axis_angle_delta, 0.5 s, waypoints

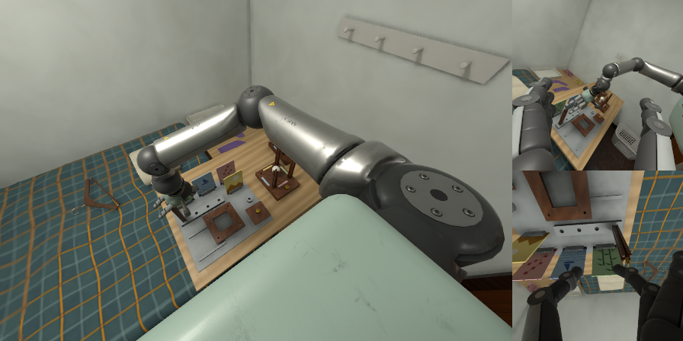R 547 11 249, 32 0 -95, -1 100 -1, 46, tips 0 -33 145, 23 103 129, 0 31 146, -23 102 129. L 374 319 578, 51 -85 -9, -78 -51 38, 126, tips 0 76 145, 23 -74 147, 0 -74 147, -23 -74 147. Base. Head -35 53. Camera 116 -39 869, 49 -35 -80, -57 -82 0

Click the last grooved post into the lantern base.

right position: 2.0 6.4 -3.3; rotation: 0.15 -0.99 -0.06 0.8; gripper: 4.7; thumb: 0.0 0.0 0.0; index: 0.0 0.0 0.1; middle: 0.0 0.0 0.0; ring: 0.0 0.0 0.0
left position: 0.0 0.0 0.0; rotation: 0.75 -0.60 -0.27 0.1
base: 0.0 0.0 0.0
head: 0.1 0.0
